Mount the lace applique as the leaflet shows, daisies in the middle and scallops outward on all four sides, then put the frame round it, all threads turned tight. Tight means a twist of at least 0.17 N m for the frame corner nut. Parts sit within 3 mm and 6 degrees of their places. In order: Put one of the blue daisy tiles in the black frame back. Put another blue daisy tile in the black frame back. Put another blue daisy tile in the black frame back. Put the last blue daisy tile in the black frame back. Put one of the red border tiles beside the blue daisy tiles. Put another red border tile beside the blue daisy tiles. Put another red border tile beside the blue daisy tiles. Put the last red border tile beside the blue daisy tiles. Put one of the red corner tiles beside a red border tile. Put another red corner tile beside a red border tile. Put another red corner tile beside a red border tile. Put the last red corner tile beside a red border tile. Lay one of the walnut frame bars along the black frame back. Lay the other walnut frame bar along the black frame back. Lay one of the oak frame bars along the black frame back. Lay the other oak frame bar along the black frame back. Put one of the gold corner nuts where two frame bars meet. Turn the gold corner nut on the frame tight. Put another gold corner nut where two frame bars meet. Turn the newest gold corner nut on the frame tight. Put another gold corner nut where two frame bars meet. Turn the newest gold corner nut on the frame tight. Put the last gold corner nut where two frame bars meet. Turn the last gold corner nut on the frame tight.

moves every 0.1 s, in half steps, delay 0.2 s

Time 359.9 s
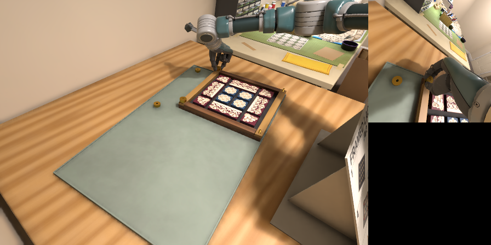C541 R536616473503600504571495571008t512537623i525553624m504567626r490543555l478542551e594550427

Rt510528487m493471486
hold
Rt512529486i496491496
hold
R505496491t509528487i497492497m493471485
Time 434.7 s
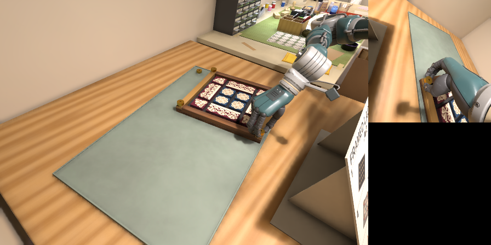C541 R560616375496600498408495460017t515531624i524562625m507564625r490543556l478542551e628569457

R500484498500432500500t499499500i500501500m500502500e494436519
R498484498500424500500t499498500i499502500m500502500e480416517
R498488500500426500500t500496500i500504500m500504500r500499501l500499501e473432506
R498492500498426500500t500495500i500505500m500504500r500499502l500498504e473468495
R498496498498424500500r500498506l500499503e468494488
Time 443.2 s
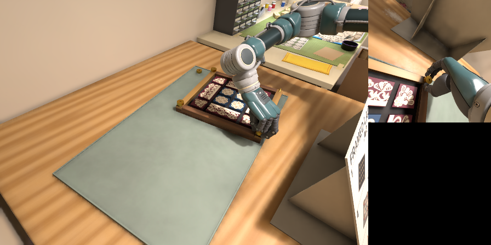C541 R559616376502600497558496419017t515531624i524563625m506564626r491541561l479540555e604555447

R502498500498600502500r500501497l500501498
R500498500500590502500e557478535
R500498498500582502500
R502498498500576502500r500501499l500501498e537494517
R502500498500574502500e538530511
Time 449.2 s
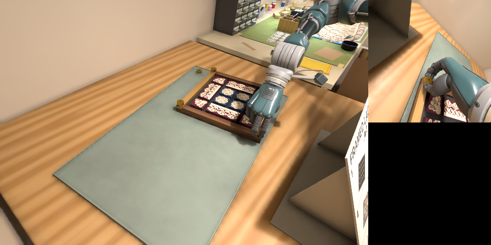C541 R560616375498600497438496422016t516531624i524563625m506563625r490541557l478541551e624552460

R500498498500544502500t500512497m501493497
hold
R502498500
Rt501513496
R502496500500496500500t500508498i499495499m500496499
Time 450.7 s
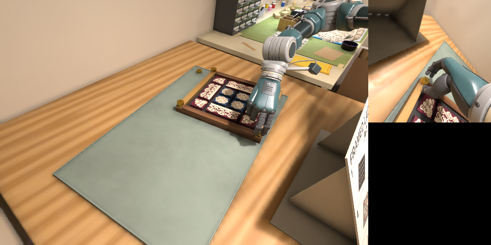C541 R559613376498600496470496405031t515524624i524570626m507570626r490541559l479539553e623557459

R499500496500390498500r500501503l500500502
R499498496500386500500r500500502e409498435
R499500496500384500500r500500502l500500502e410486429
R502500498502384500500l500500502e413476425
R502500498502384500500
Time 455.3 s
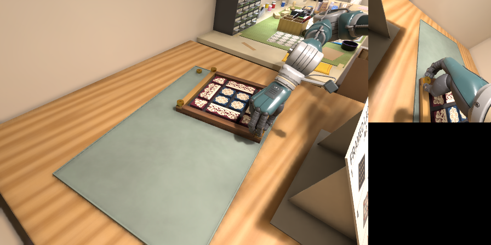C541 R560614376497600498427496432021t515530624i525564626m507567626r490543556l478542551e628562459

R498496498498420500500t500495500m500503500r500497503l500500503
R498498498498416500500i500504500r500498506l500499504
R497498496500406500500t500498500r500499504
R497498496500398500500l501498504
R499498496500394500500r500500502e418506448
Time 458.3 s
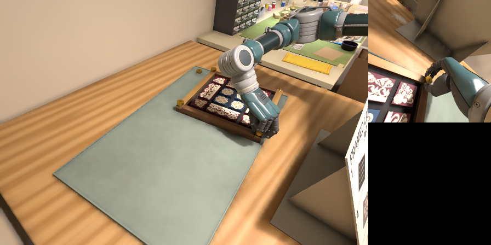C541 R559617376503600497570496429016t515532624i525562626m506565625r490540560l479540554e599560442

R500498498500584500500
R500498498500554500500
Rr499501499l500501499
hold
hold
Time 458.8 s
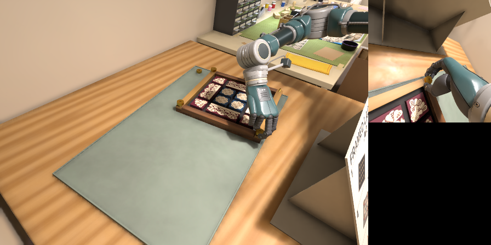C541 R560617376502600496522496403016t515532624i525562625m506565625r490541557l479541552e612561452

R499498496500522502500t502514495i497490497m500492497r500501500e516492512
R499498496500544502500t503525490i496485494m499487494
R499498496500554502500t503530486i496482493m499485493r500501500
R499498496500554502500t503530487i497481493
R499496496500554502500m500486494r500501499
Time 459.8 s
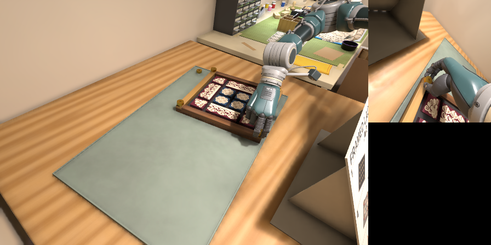C541 R560617375498600497450496413014t516533623i525561625m505563624r490543556l478542551e624557459

R499498496500532500500t502527489i496484494m500488495
Rt503528487i496484493m500487494
Rt503530487i496483493m500486494
hold
Rt503530486
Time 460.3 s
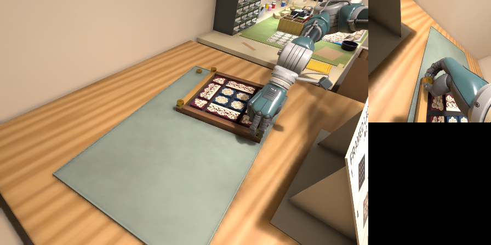C541 R560616375497600497431496428014t515532624i524561625m505563625r490543556l478542551e626559459

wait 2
R500498498500518502500
R500498498500536502500
R500498498500544500500
R500498498502546500500
R500498498502546500500t503527489i497484494m500488494
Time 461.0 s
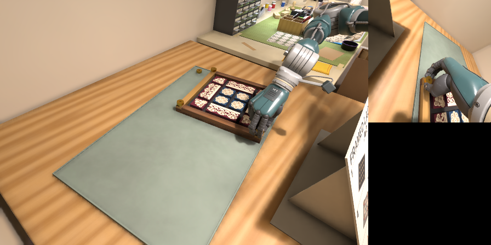C541 R560616375496600497418495444014t515533623i524561625m505563625r490543556l478542551e627563459

R500498498500542500500t503528488i497483493m500487494
R500498498500526502500t503530487i497482493
hold
hold
hold
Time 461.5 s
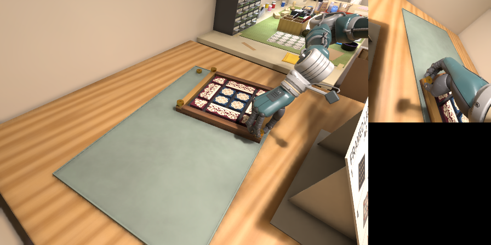C541 R560616375495600499405495470014t515533623i525560625m505563625r490543556l478542551e626569456

hold
R500498498502486500500t501516495i498491497m500493497
R500498500502474500500t500499500i500499500m500499500e506474511
R500498500500470500500i500501500m500501500
R500498498500474500500t499499500i500502500m500502500
R502498498500480498500t499499500m500503500
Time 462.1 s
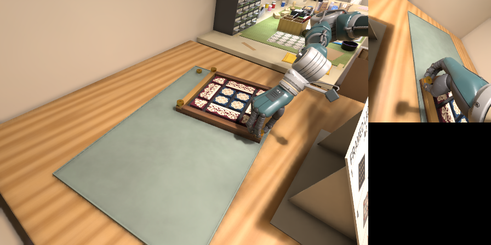C541 R560616375495600499410495456018t515530624i525562626m505563625r490543556l478542551e626565458

R502496498500486498500t499499500i500502500m500503500
R502494498500492500500t500494500i500507500m500506500r500498504l500499501
R502490498500490500500i499507500m501504500r500499503l500498505
R502488500500466500500r500498507l500499504e499462510
R502488500500440500500e493446511
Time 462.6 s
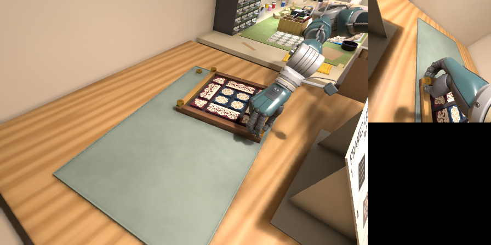C541 R560615375496600498417496445029t515525624i525568625m505570625r490542559l478540553e627562459

R498488502500428500500r500500504l500500502
R498492500500426500500r500500502
R498496498500426500500r500500502
R500498498500424500500l501500502e469524482
R500498498500410500500e455548468
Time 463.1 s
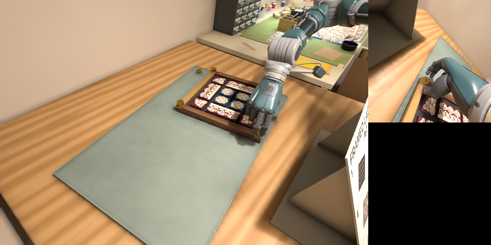C541 R560613376498600497464497407032t515523624i524570626m506570625r490541565l478540557e622553459

R502500498500398498500
R499500496498424498500l500499501
R499500496498466500500
hold
R504498499502500500500
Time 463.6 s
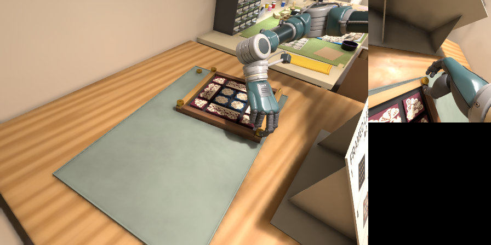C541 R559613375501600495529495404032t515523624i524570626m506570625r490541566l479539559e610560451

hold
hold
R502514498t500501500i500498500m500499500
R504524499t500504500i500494500m500495500
R504520499
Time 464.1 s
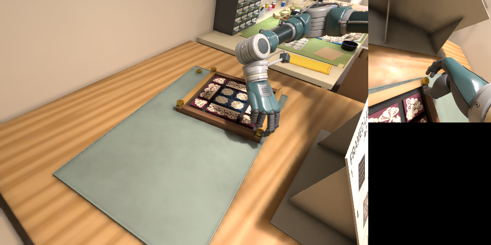C541 R559613376501600496529496404032t515523624i524570626m506570625r490541566l478539559e610560451

Rt500504500i500494500m500495500
Rt500503500i500494500m500501500
Rt500503500i499499500m500501500
R500500498t500504500
Rt500504500
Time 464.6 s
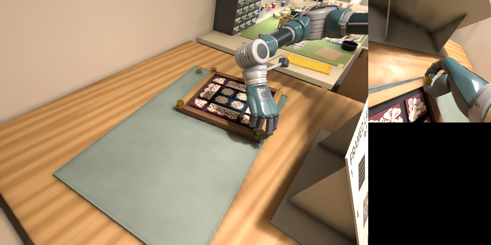C541 R560616376501600496529496404021t515529624i524564626m506567625r490541566l478539559e611562451

Rt500504500
Rt500505499i500494499m500496499
R500498498500502500500t502518494i499487496m500490497r500500498l501501498
R500498498500504500500t503528488i497482494m500486494r500500497
R502500498500510500500t502522491i497487495m500490496r500500497l501501497
R502498498500518500500t503523491i497486495m499488495r500500497
R502498498500530502500r500500497l500500498
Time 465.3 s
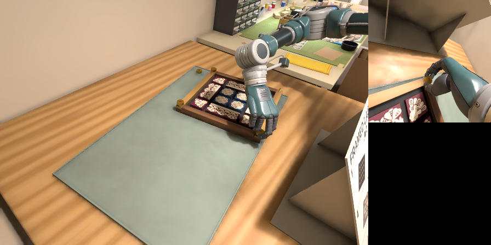C541 R560617376501600496525496403015t515533624i524562626m506565625r490541563l479540557e612562451

R502498498500542502500r500500497l500500498e531490520
R500498498500546500500
R500498498500548500500m500489496r500501497l500501498
R500498498500548502500t504526489i497484494m500488495l500501498
R500498498500546502500t504529487i497482493m500486494r500501498l500501498
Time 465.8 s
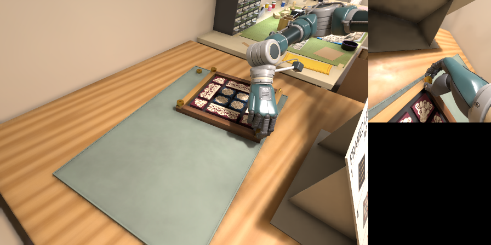C541 R560617376500600496494496400015t515533624i524562625m505564625r490541559l479540554e617560455

R500498498500546500500t505532485i496481492m500485493r499501498l500501498
R500498498500544500500
R500498498500528500500r499501499
R498498498
hold
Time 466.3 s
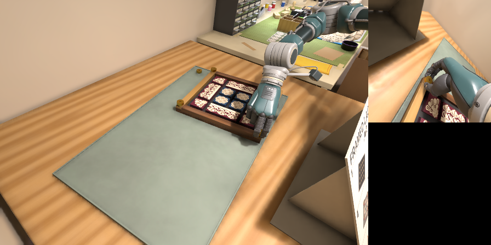C541 R560616375498600496454495411014t514533624i524561625m505564625r490542556l478542551e625559459

R498498498502502502500
hold
hold
R498498500500512500500
R496498501500524500500
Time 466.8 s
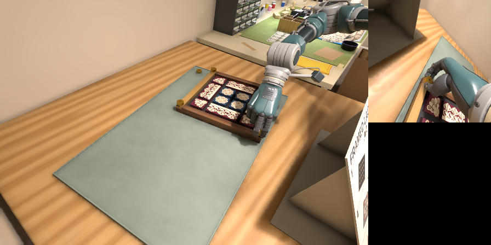C541 R560616375498600496452496412014t514533624i524561625m505564625r489542556l478542551e625559459

R496498499502530502500
R496498499502530502500e506500503
R498498500500518500500
hold
R498498500
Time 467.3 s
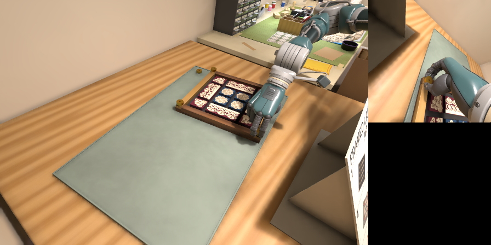C541 R560616375497600496435495424014t513533624i524561625m505564625r489542556l478542551e627559459

R498498500502502502500
hold
hold
R498498500502512500500
R496498501502526500500
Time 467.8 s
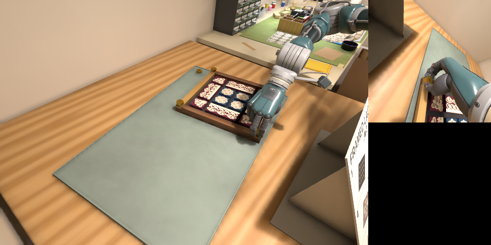C541 R560616375497600497434495425014t513533624i524561625m505564625r489542556l478542551e627560459

R498498500502530500500
R498498500502530502500t508532485
R498498500500520502500
hold
R496498503502502500500
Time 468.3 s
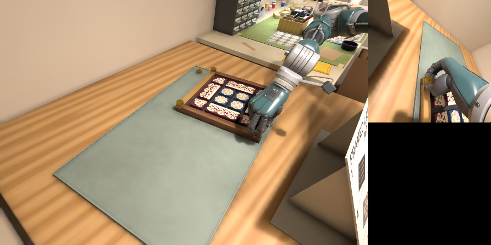C541 R560616375496600497419495441014t513533624i524561625m505565625r489542556l478542551e628563459

hold
Rt500528486m500483492
hold
Rt498528487m500483493
hold
R499498504502504500500t497527487i498483493
R497498504502518500500
R497498504502534500500
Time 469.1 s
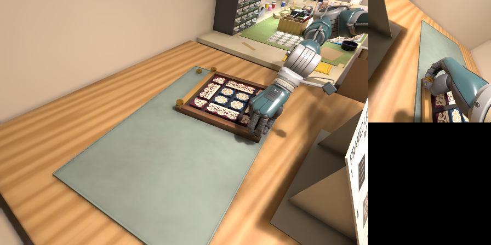C541 R560616374496600497419495441010t520537623i523559625m505564625r489542556l478542551e628563459

R497498504502542502500t496528487i496487495m501482492
R499500504502540502500
R499500504502526500500
R497500506
R497500506504504499500i498490496m499479490
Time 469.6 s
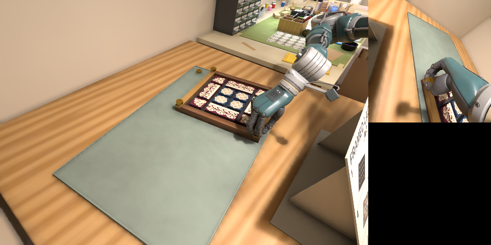C541 R560616374495600497406494467010t515536623i523556624m507567626r489542556l478542551e626569456

hold
hold
hold
R502500498500500500500
hold
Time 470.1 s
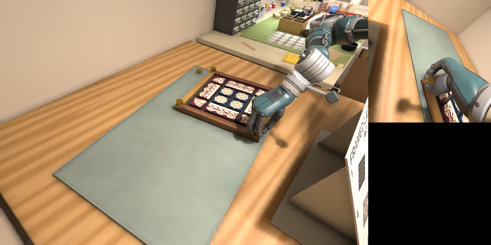C541 R560616374495600498405495469010t515536623i524555624m508567626r489542556l478542551e626569456

Rt503529486i497492496m497479490
hold
R502500498500500500500
hold
hold
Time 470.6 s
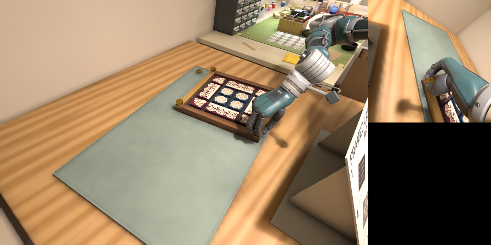C541 R560616374495600497405494469010t514536623i523555624m506567626r489542556l478542551e626570456

hold
R502500498500500500500i499492497m499478489
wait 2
Ri499495498
R500500500502500500500t504523490i499497499m502481491
R499498504504490499500t501509497i500499499m501492497
R497500508506476497500t500499500i500501500m499500500
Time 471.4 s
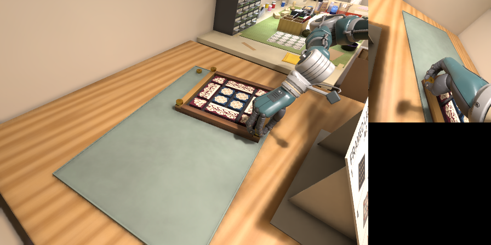C541 R560616374495600497405494469009t513536623i523553623m504567626r489542556l478542551e626570456

R495500509504472499500m499501500
R497498508500476500500t499499500i500501500m499502500
R497498506500482500500t499499500i500502500m500502500
R497498504500488500500t499494500i500506500m500505500r500500501l500500501
R496492503502492500500t500489500i499512500m502506499r500500503l500498504
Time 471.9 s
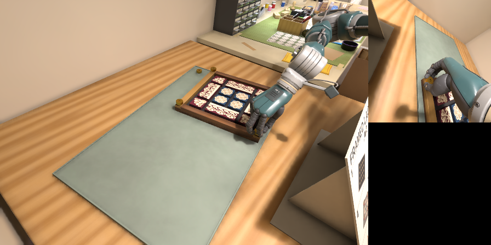C541 R560616375496600498414496449015t514533623i524557624m503569626r489542556l478542551e628565458

R498488502502492500500t500490501i499513501m502503500r500499503l500499503
R498488500500470500500t501495501i499511501m502499500r500498506l501498505e495460511
R498488500500442500500i500503501m502496500l500500503
R496488503500428500500i500499500r500500504l500500503
R496492501500424500500i500497500r500500502l501500502
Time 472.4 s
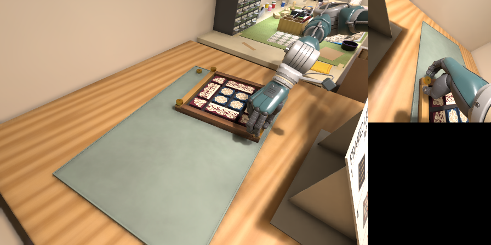C541 R559614376497600498429496430035t514523624i523573625m506572626r490540562l478540557e626558460

R498496498500424500500r500500502l501500501
R499498496498420500500l501500501
R500498498498410500500r500500501l500499501
R500498498498404500500
R501498496498432500500r500500501
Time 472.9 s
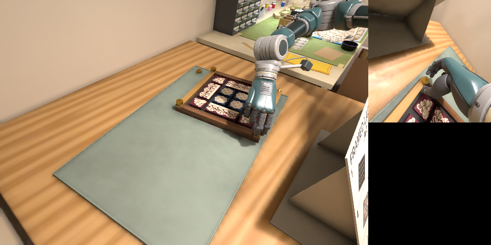C541 R558613376499600496486496401032t515523625i523570625m506570625r490540565l479540559e620555458

R501498496500472500500
hold
hold
Rl501500500
hold
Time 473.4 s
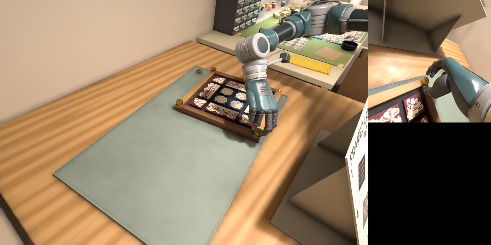C541 R558613376501600496525496403032t515523625i523570625m506570625r490540566l479539559e611558452

R502500498
R502500498
hold
R502500500
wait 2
R502500498
hold
R502506498t500506500i500496500m500495500
R501520496
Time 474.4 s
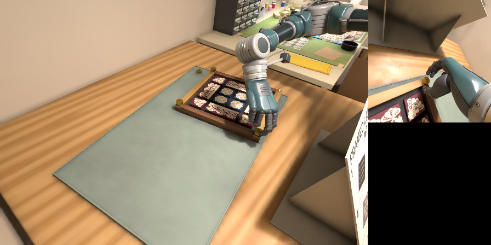C541 R558613377501600496525496403032t515523625i523570625m506570625r490540566l479539559e611558452

R499524494t500505500i500496500m500495500
R499514496t500505500i500496500m500499500
Rt500504500i500496500
Rt500505500i500495500
Rt501511497i500495499m500493498r500500499l500500499
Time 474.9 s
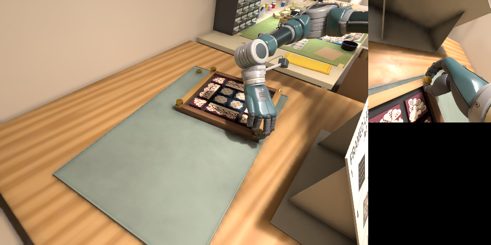C541 R558617376501600496525496403020t515530625i523565626m506566626r490540566l479539559e611560451

Rt503523491i499490496m499487495r500500497l500500498
Rt504533484i497484493m499482491l501500497
Rt503525489i498488495m499485493r500500497
Rt502521492i498490497m500488495r500500497l501501497
R502498498500502500500r500500497
R502498498500508500500r500500497l500500498
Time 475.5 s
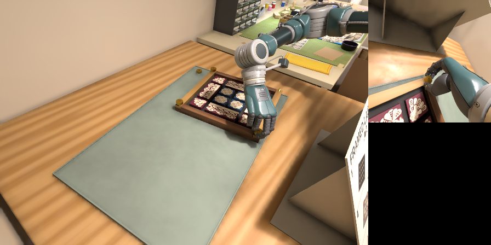C541 R558617376501600496525496403015t515533624i524563625m506564625r490540562l479539556e611560451

R502498498500514500500r500501497l500500498
R502498498500522500500
R502498498500534500500t503523491i498489496m500487495r500501498l500501498
R502498498500544500500t505526489i498487496m499486494r500501498
R500498498500548500500t507529487i498486495m499484493
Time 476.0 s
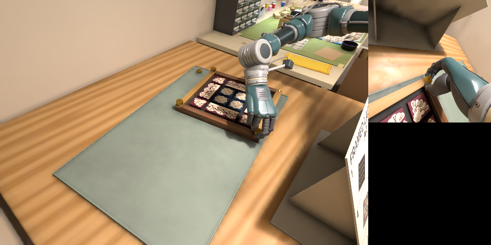C541 R559617376500600496508496400015t512533624i524563625m506565625r490541558l479540553e615560454

R500498498500548500500t510531486i497485494m499483492r500501499l500501499
R500498498500548500500t512530486
R498496498500548500500t515532485i496484494m500481491r500501499
R498496498500548500500t518532486m500480492
R500496498500540502500t519532485m499479491e517490510
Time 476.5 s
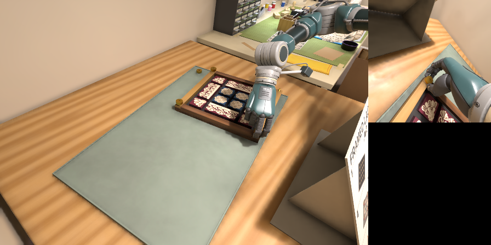C541 R559617376499600496470496405012t504535622i525560624m506565625r490542557l478541551e621559457

R500496500500522502500
hold
Rt519533485
hold
Rt520533484i496484494
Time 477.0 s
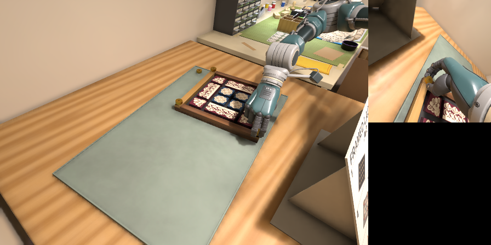C541 R559617376497600496450495414012t508535623i525560625m507565626r490543556l478542551e625557459

hold
hold
R502498498t518533484i495482493m498478490
R502498498502496500500t511519493i497490496m499488495
R502498498502484500500t500502500i500499500m501499500
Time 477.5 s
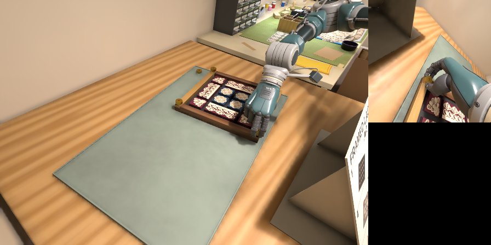C541 R559617376497600496450495413013t512534624i526561625m505564626r490543556l478542551e625557459

R502498498500474500500t498500500i500501500m503502500
R502500498500474498500t498499500i500501500m501502500
R502500498500478498500t499499499i500501499m501502499
R502498498500484500500t499498499i500502499m500502499
R502494498500490500500t501490500i500508500m500507500r500498502l500499501
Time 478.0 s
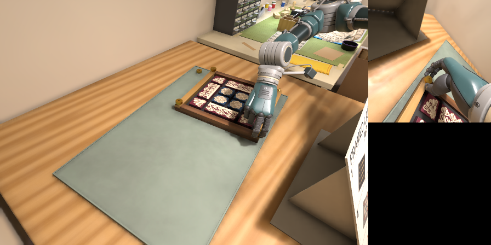C541 R558616376499600496468496405018t511532624i526563625m506568626r490543556l478542551e622558458

R502490498500494500500t503491501i498507501m500507500r500498506l501498505
R502482498t503494501m500503500l500499504
R501470496t502499500m500498499l500499503
R501452496m500496500r500500502l500500502e499476504
R502430498t501500500i499499500r500500502e499464506
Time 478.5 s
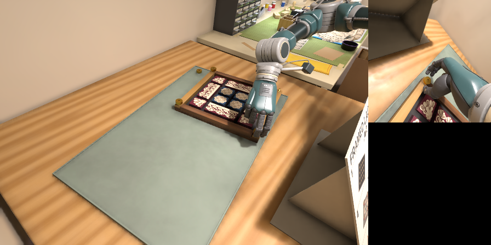C541 R559614376499600496473496404034t514523624i525571626m507574626r490541561l478540555e621557458

R502418498r500500502l501500502e499462506
R502418498r500500502e496468503
R501434496r500500502l500500502e496470503
R499460496e498482502
R500484498r500500501
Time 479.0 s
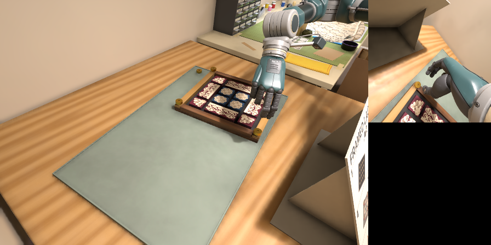C541 R559593376499600496473496404032t515523624i524570626m507570626r490541565l479539558e621547459

hold
hold
hold
B499501496
B496506483
B492512465
